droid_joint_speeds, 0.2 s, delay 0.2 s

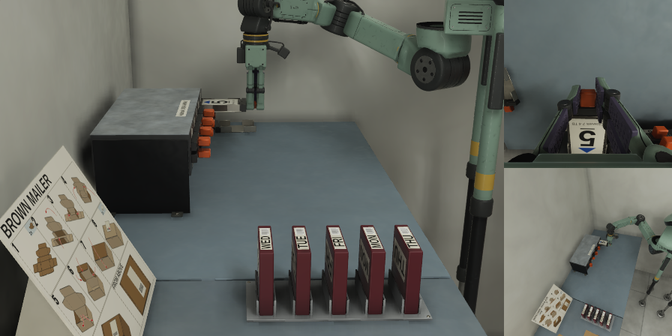R joints 42 104 -77 106 -73 98 -128, 678 109 149, 1 0 -100, -26 97 0, 23. Torso joints 618. Base. Camera 264 1783 549, 23 -92 -32, -97 -24 0

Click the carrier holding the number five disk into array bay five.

[-0.36, -0.02, -0.16, -0.66, -0.13, 0.02, -0.32, 0.90, 0.000, -0.002, 0.000, 0.00]
